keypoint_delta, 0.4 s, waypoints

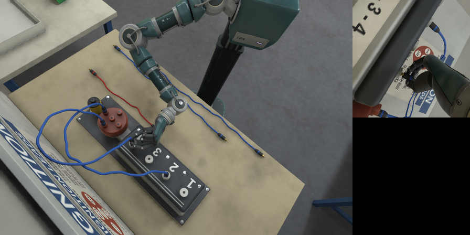R -73 767 252, -97 5 -23, 23 -4 -97, 11, tips 15 35 124, 24 60 125, 6 61 125, -11 43 56, -22 42 51. Base. Camera 930, 11 90 42, 99 -12 0

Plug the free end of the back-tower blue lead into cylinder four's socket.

R500512502502501489497501510t506533485i496482493m499483492r500500500l501500500
